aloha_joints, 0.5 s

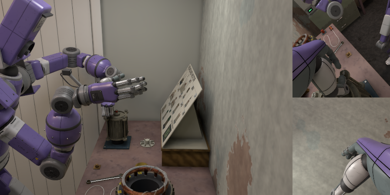R joints 60 -3 15 136 8 -70 79, 545 -237 490, 83 53 18, 52 -85 10, 96, tips 15 -12 123, 21 106 124, 4 106 125, -13 107 122. L joints 123 60 -109 102 128 -64 -74, 433 187 165, 0 1 -100, 23 97 1, 9, tips 17 -30 107, 18 -64 108, 7 -43 72, -10 -40 64. Torso joints 450. Base. Camera 525 -1099 747, 7 93 -35, 100 -8 0
[2.151, 1.044, -1.895, 1.780, 2.236, -1.124, -1.285, 0.09, 0.017, -0.030, 0.107, 0.018, -0.064, 0.108, 0.007, -0.043, 0.072, -0.010, -0.040, 0.064, 1.039, -0.053, 0.262, 2.368, 0.137, -1.217, 1.379, 1.00, 0.015, -0.012, 0.123, 0.021, 0.106, 0.124, 0.004, 0.106, 0.125, -0.013, 0.107, 0.122, 0.450, 0.000, 0.000, 0.000]

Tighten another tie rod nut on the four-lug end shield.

[2.334, 1.251, -2.088, 2.160, 1.575, -0.703, -0.031, 0.10, 0.017, -0.029, 0.107, 0.018, -0.065, 0.108, 0.006, -0.044, 0.074, -0.010, -0.041, 0.066, 1.046, -0.053, 0.260, 2.368, 0.133, -1.222, 1.380, 1.00, 0.015, -0.012, 0.123, 0.021, 0.106, 0.124, 0.004, 0.106, 0.125, -0.013, 0.107, 0.122, 0.448, 0.000, 0.000, 0.000]
